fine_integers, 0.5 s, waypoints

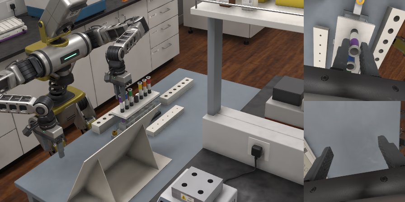R 380 -380 121, 0 0 -100, -100 0 0, 80. L 426 -18 199, 0 0 -100, -100 -1 0, 19. Base. Camera 1506 -1112 1071, -55 66 -51, 79 60 -7
38037,-37992,12105,22142,-22235,-40,8013,42593,-1805,19873,22272,-22111,15,1936,0,0,0

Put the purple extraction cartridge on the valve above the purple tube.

37933,-38043,12145,22236,-22157,-40,8070,42602,-1815,19954,22214,-22222,-26,3436,48,-4,-2
